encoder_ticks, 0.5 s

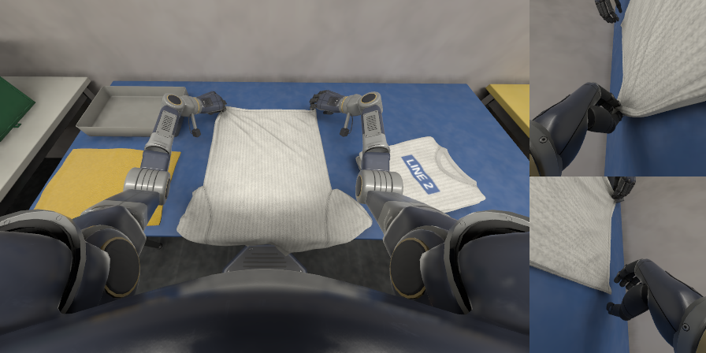R joints 21 52 -15 38 66 -56 -110, 733 -244 41, 61 -1 -80, 31 92 23, 42, tips 15 18 124, 21 76 125, 4 76 125, -13 76 122, -27 78 109. L joints 22 52 -29 37 76 -49 -108, 739 207 31, 61 0 -79, -29 93 -23, 0, tips 15 -50 120, 20 -60 126, 3 -55 124, -13 -51 122, -27 -53 109. Torso joints 560. Base. Head 0 62. Camera 99 0 602, 47 0 -88, 0 -100 0
2287,2634,1880,2479,2800,1406,791,42,15,18,124,21,76,125,4,76,125,-13,76,122,-27,78,109,2293,2642,1718,2471,2915,1489,814,0,15,-50,120,20,-60,126,3,-55,124,-13,-51,122,-27,-53,109,560,0,0,2048,2049,2753

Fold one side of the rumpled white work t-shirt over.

2317,2606,1846,2688,2686,1308,1108,50,15,15,124,21,79,125,4,79,125,-13,80,122,-27,82,109,2293,2642,1718,2471,2915,1489,813,0,21,-79,101,20,-32,113,4,-43,119,-13,-50,122,-27,-53,109,560,0,0,2048,2049,2752
